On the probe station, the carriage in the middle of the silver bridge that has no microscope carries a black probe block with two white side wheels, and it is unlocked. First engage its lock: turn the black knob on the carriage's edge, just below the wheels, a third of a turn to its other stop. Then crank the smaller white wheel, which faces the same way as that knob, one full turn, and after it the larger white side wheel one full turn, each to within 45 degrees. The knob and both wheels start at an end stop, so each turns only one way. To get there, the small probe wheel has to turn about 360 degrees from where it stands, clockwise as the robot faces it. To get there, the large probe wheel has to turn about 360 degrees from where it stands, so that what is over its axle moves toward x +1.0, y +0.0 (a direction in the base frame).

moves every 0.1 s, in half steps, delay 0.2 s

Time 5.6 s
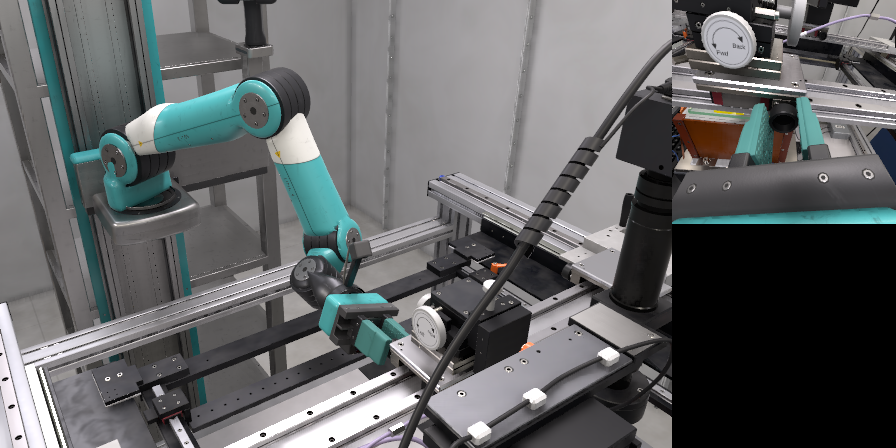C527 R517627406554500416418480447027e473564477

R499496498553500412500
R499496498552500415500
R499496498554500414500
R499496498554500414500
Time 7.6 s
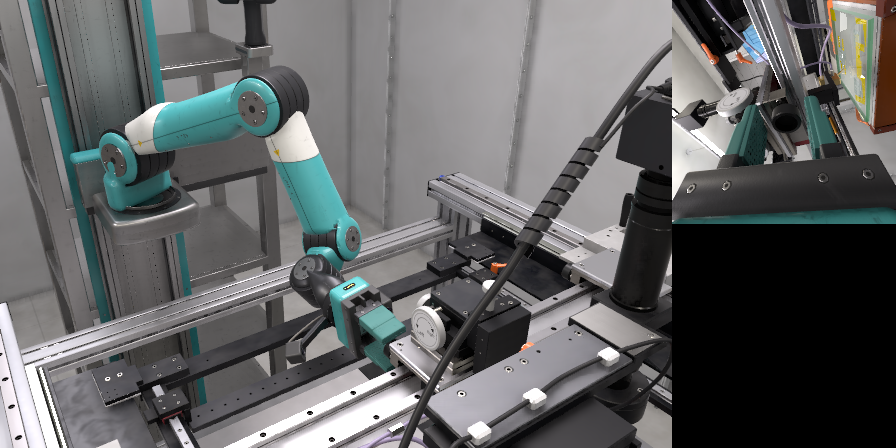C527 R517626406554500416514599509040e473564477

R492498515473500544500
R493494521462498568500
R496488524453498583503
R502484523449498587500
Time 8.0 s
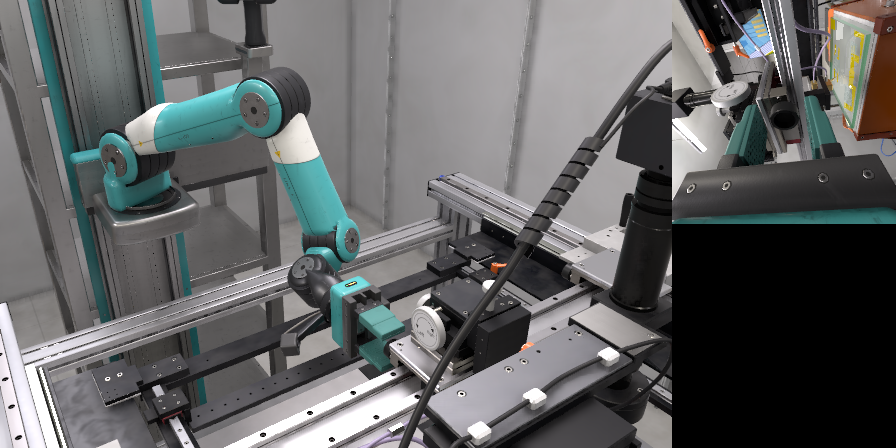C527 R516626408554500416490599494040e473563479

R510478520447496588500
R514476515444496587500
R517474512445496584500
R518474509445496584500
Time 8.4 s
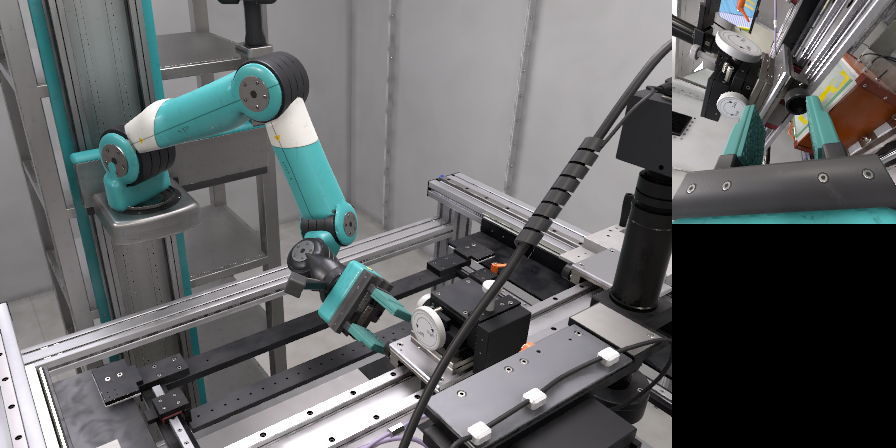C527 R517622413555504416434564460043e472557483

R518472505445496583503
R523472502444498581500
R524474499448498572500
R523478493456500561500
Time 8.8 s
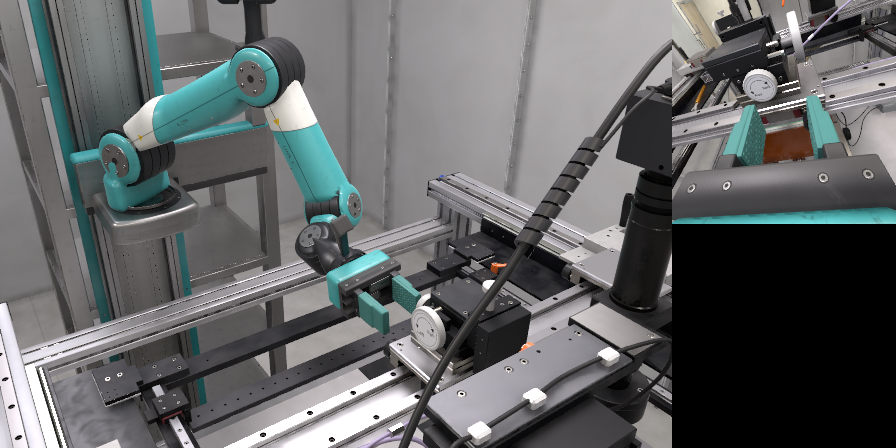C527 R521617414555503416417494445046e471553485

R517486489469500542500
R514492489479500526500
R509498487489500514500
R507498488495500504500
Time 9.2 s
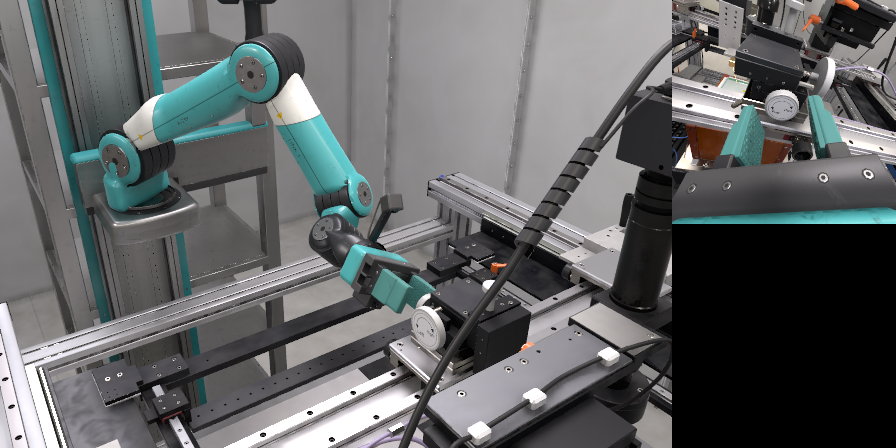C527 R525613413554500416429447454046e471553485

R504500494500500500483
hold
hold
hold
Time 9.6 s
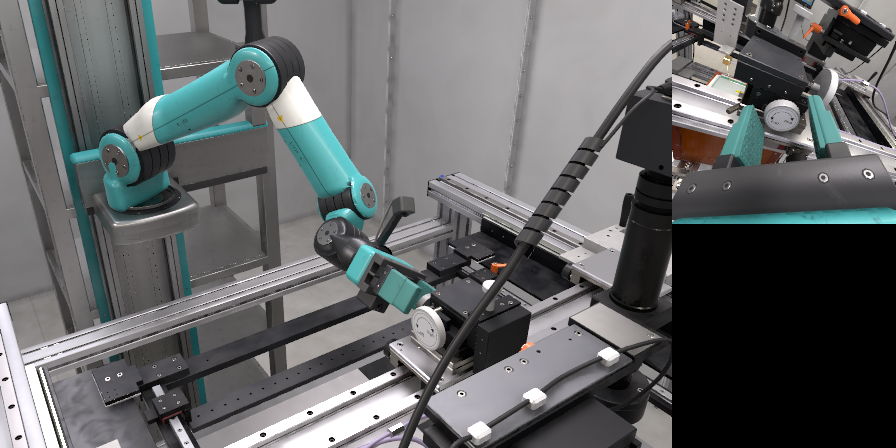C527 R527613411554500416431443456034e471554484

hold
R499498498500500500495
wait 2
R499498498511500481500
R499498498525500461500
R499498498539500439500
R499498498551500417500
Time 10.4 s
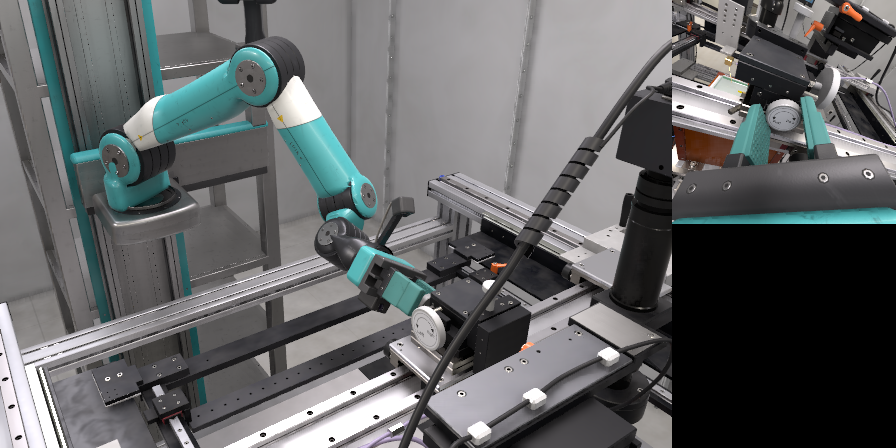C527 R527613411554500416426452452034e471554484

R499498498556500410500
R499498498560500409500
R497498499560500409500
R497498499560500404500
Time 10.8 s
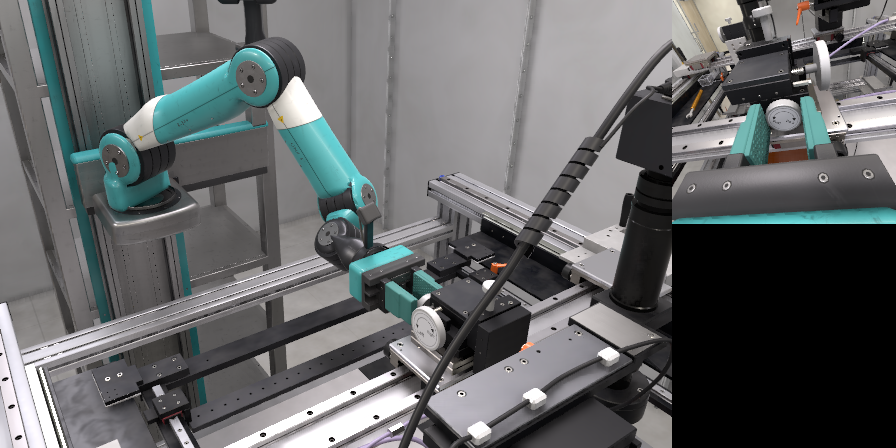C527 R527613411554500416418521447034e471554484

R497498499558500405500
R497498499559500407500
R497498499558500409500
R497498499558500409500
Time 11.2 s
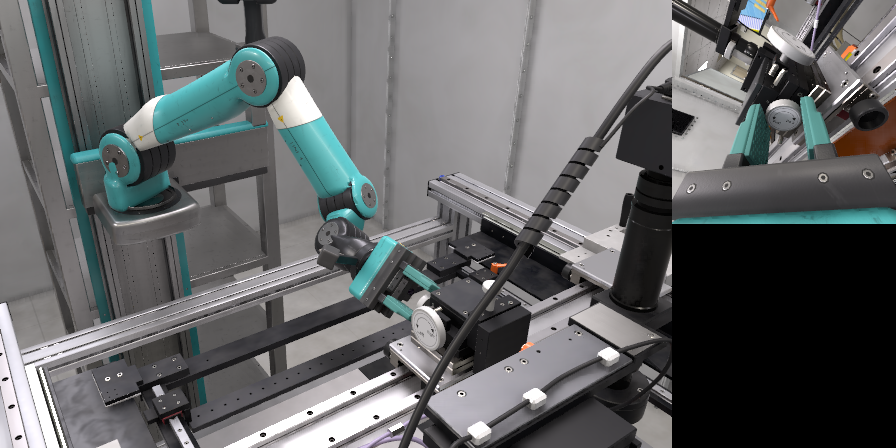C527 R527613411554500416458587473034e471554484

R497498499559500407500
R497498499561500406500
R497498499560500409500
R497498499560500409500
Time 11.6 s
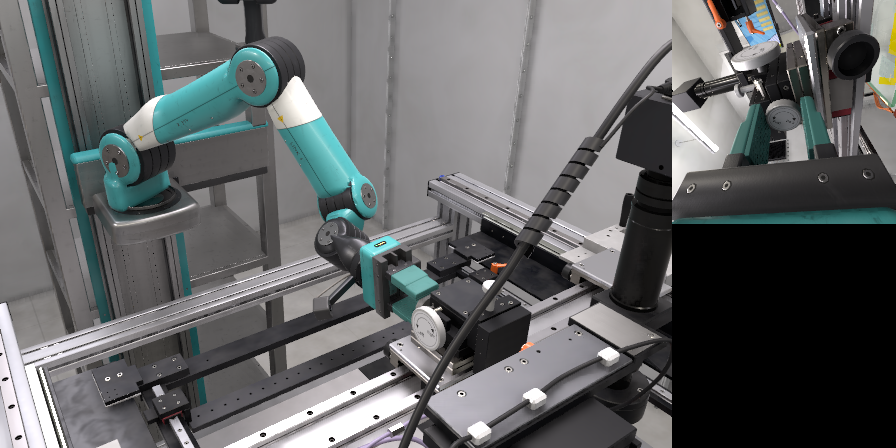C527 R527613411554500416525595516034e471554484

R497498499559500407500
R497498499561500406500
R497498499561500406500
R497498499559500407500
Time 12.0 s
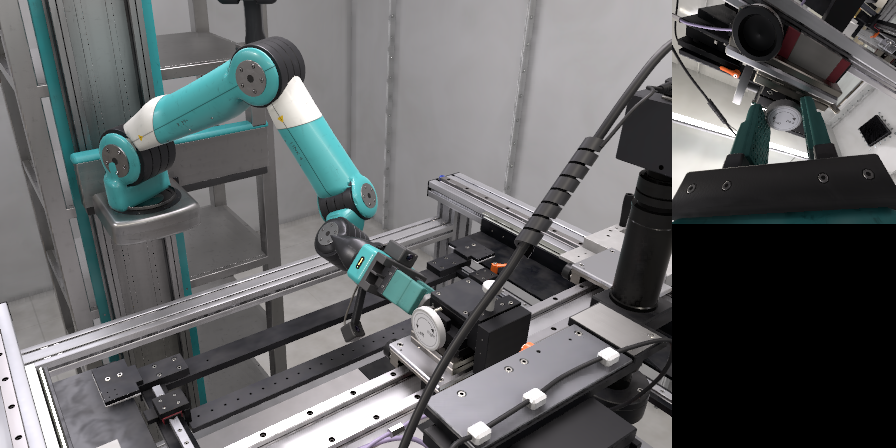C527 R527613411554500416576543549034e471554484

R497498499559500407500
R497498499558500409500
R497498499559500407500
R497498499559500407500
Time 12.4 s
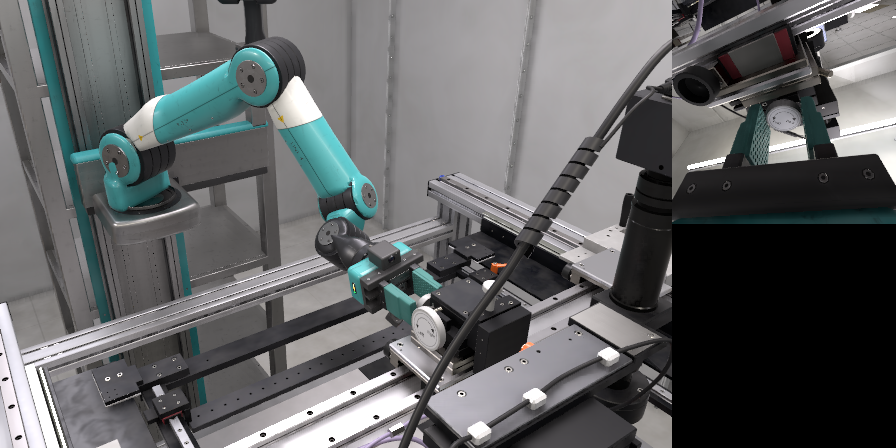C527 R527613411554500416578463550034e471554485

R499498498558500409500
R499498498557500408500
R499498498557500408500
R499498498557500408500
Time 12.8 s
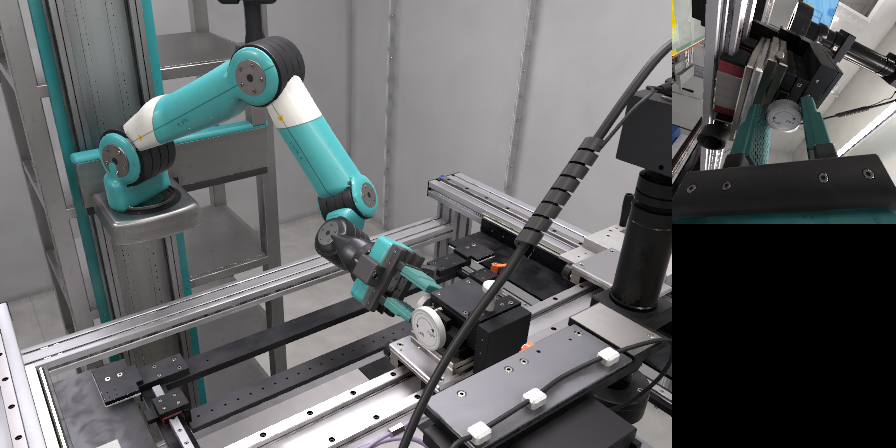C527 R527613411554500416531407519034e471554484

R499498498552500419500
R499498498544500430500
R499498498530500452500
R499498498518500469500
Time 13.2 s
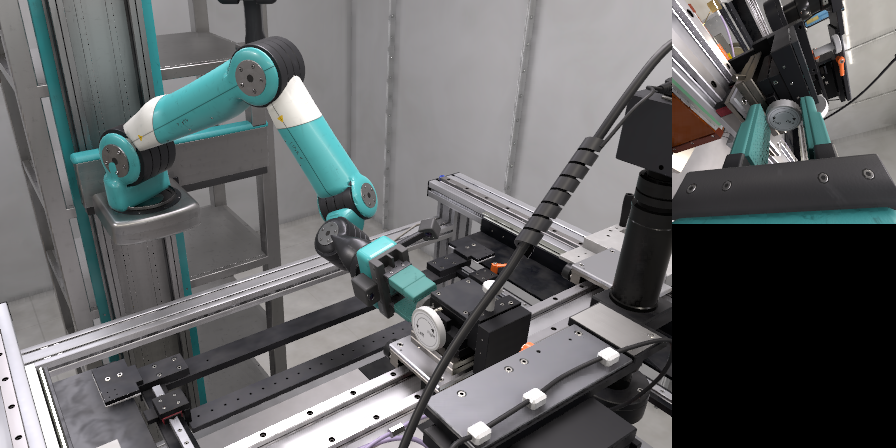C527 R527613411554500416469407480034e471554484

R499498498508500485500
hold
hold
R499498498500502500514
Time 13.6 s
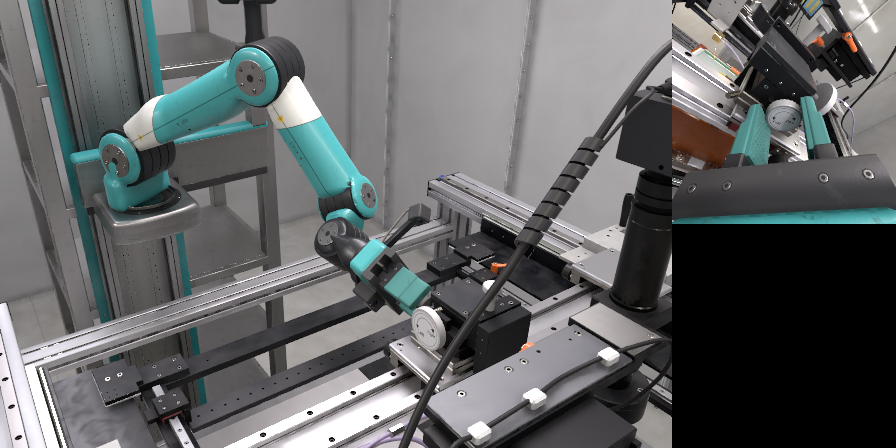C527 R527613411554500416451419469034e471554484

R499498498500502500510
R500500500500500500500
hold
R499500503497500504500
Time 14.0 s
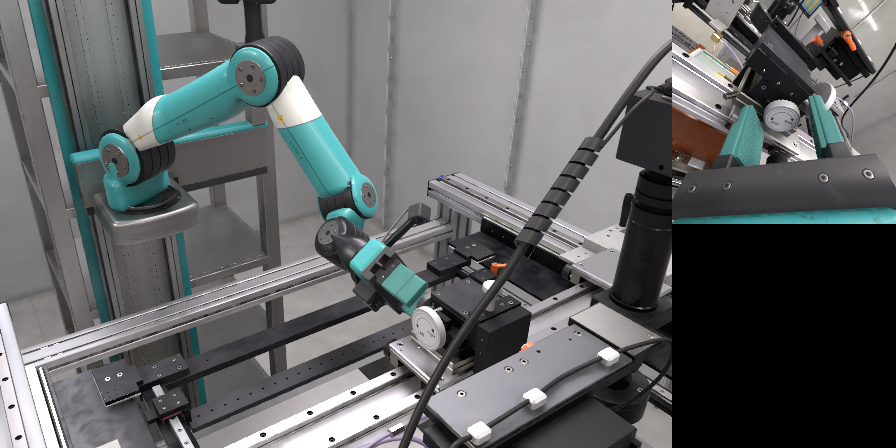C527 R527612410554500416451419469043e471554484

R498500505490500516500
R495500507479500535500
R491500513466498559500
R485502520458496578500
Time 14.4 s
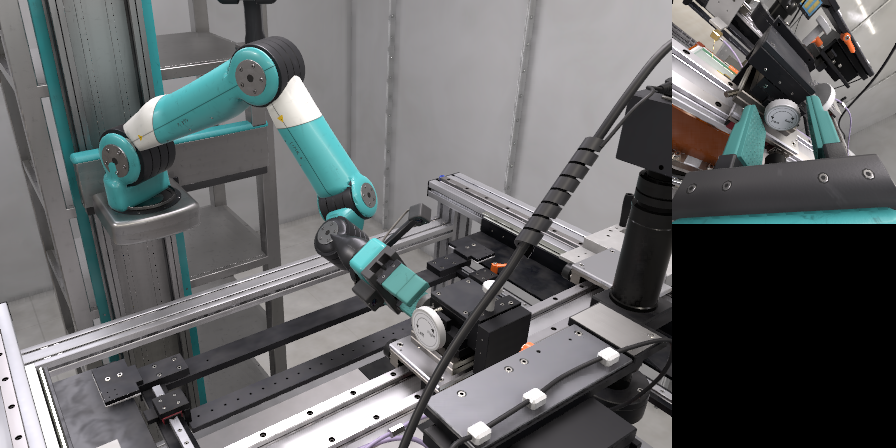C527 R526613411554500416458413473044e471554485

R481500520452494590500
R479500517454492589503
R479502512458490587500
R478502509459486585504
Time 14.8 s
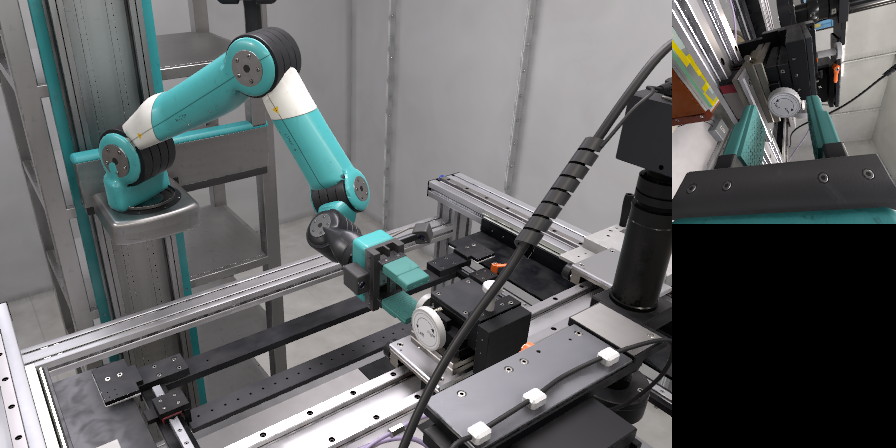C527 R523613415555505417516401504044e468548487

R478500504462484581500
R478500500465482575500
R480500496465480575500
R480498492465478570504
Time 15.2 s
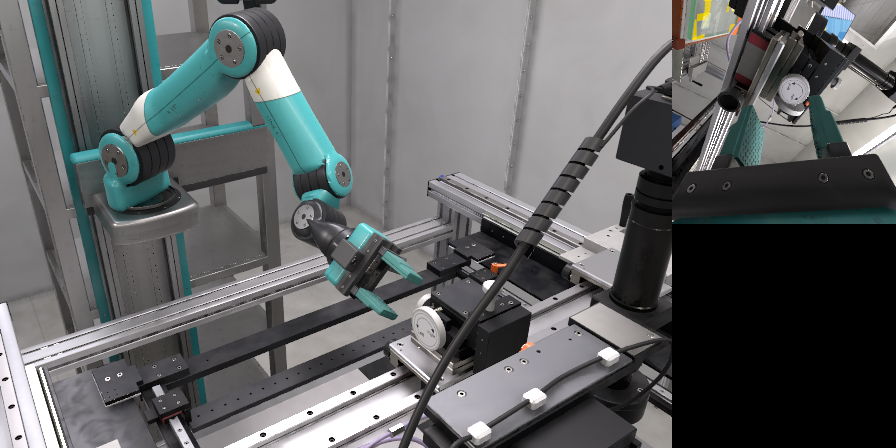C527 R518613417557516420567435535048e461541486

R482498491464474568500
R481500489464472564500
R485498487462470563500
R485498487459468562504
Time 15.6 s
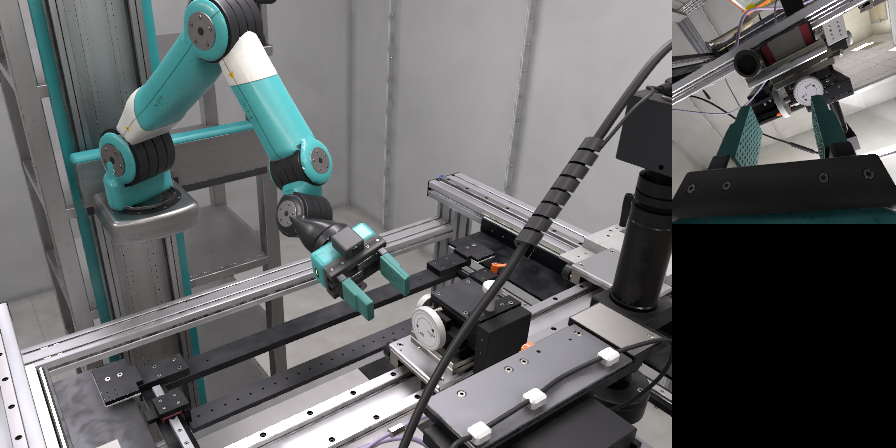C527 R514613415560526424580486559052e453535483

R486498485457466559500
R489498483457464554500
R490496480455462553500
R490496480451460550500
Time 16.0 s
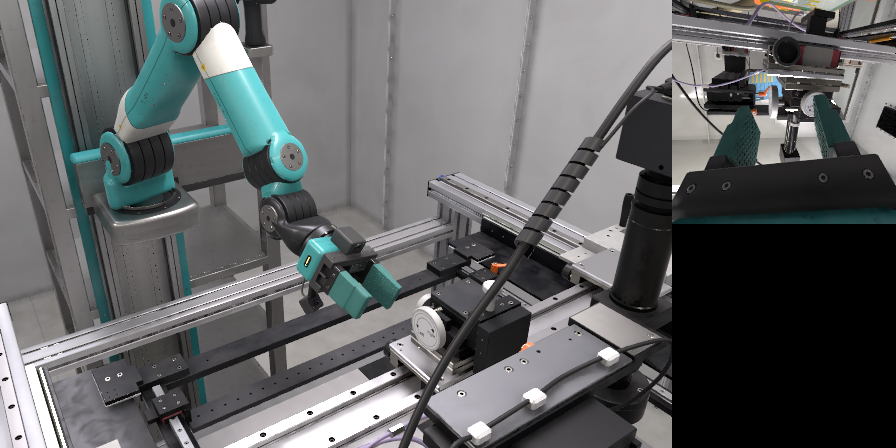C527 R511613412565531431558539572056e446533478

R492496479449460547500
R493496477447460541503
R495496476446458535500
R498496472442456531500
